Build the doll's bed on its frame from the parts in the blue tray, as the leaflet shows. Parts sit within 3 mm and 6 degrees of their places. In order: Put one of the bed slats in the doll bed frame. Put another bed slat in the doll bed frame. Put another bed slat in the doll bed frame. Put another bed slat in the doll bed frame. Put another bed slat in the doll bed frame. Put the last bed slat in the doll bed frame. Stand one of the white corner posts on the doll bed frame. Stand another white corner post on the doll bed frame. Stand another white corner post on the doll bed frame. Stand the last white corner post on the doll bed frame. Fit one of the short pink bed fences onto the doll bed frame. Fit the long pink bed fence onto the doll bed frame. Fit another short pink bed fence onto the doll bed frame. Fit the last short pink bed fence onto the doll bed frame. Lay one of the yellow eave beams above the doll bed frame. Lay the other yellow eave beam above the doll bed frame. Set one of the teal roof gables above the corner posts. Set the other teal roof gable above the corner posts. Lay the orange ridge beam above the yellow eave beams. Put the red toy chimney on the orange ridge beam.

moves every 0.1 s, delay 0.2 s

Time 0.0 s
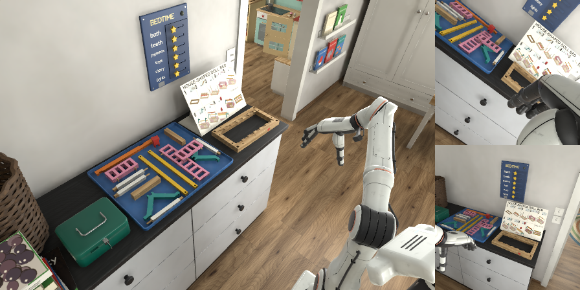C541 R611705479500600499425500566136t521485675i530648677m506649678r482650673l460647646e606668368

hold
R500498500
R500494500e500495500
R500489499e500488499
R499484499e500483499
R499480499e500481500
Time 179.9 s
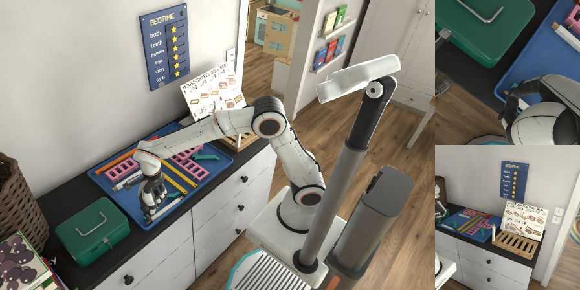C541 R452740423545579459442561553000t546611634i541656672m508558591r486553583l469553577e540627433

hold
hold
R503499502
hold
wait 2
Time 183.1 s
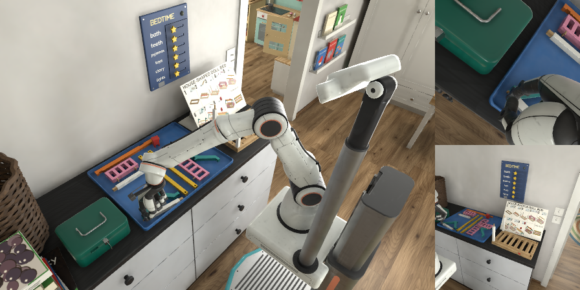C541 R449749426537587468436549559000t546611634i541656673m508558591r486553583l469553577e540627432

R498504504505500506500
R496503506504500505500
R494504509504500505500
R493504511505500506500
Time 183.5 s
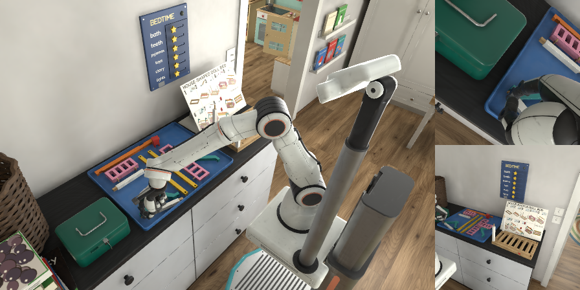C541 R447752428529592474432539562000t546611634i541656673m508558591r486553583l469553577e542625431

R494504510505500505500
R497502505503500503500
R499500502
hold
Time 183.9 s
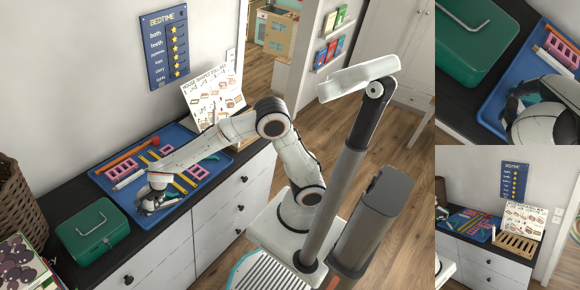C541 R444754432523595480430531564000t546611634i541656673m508558591r486553583l469553577e542626431

hold
R502487501
R500476504500501501500
R492476520501501502500
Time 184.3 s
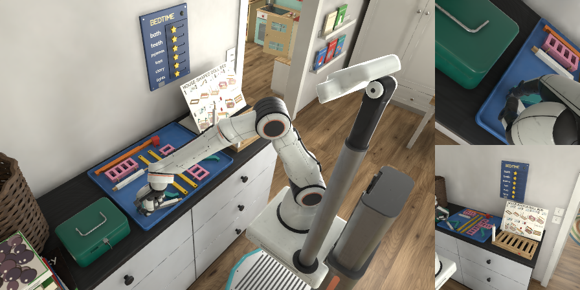C541 R443754433523595481430530564000t546611634i541656672m508558591r486553583l469553577e542626431

R484484537
R478492549501500501500
R475497554
R476500555502500502500
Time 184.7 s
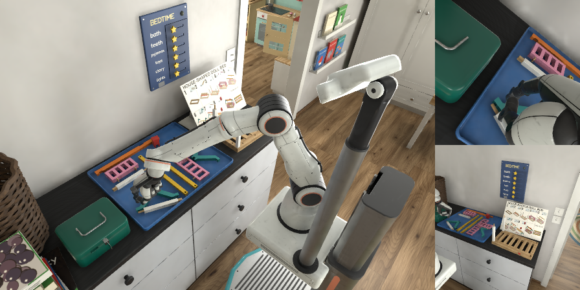C541 R438745443520596481430528565000t546611634i541656672m508558591r486553583l469553577e543625433

R476500555503500503500
R477500553503500503500
R478501551503500503500
R482503543502500503500
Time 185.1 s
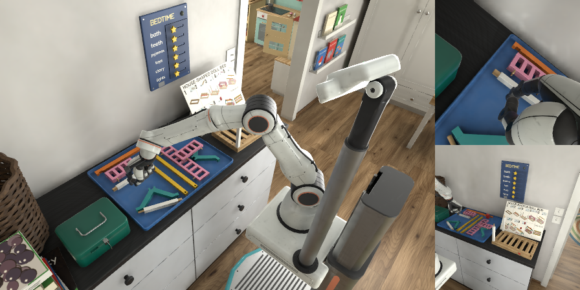C541 R427745467519597483429525566000t546611634i541656672m508558591r486553583l469553577e535630441

R486506534502501503500
R492510521502501503500
R497512510
R500508502
